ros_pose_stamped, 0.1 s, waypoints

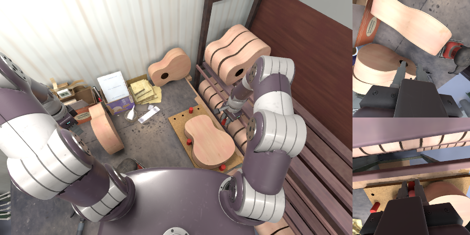R 463 -258 885, 0 0 -100, -86 -52 0, 20. L 315 428 1041, 0 0 -100, -61 -79 1, 29. Base. Camera 10 2 1657, 52 1 -86, 2 -100 0
right_pose: {position: {x: 0.4629, y: -0.2582, z: 0.8852}, orientation: {x: -0.871, y: 0.492, z: 0.000, w: 0.002}}
right_gripper: {position: 0.0203}
left_pose: {position: {x: 0.3148, y: 0.4276, z: 1.0410}, orientation: {x: 0.946, y: -0.324, z: -0.001, w: 0.003}}
left_gripper: {position: 0.0295}
base: {forward: 0.0000, left: 0.0000, turn_left: 0.000}

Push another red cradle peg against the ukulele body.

right_pose: {position: {x: 0.4505, y: -0.2378, z: 0.8774}, orientation: {x: -0.872, y: 0.489, z: -0.002, w: 0.001}}
right_gripper: {position: 0.0000}
left_pose: {position: {x: 0.3151, y: 0.4281, z: 1.0406}, orientation: {x: 0.948, y: -0.319, z: -0.003, w: 0.002}}
base: {forward: 0.0005, left: 0.0009, turn_left: 0.001}
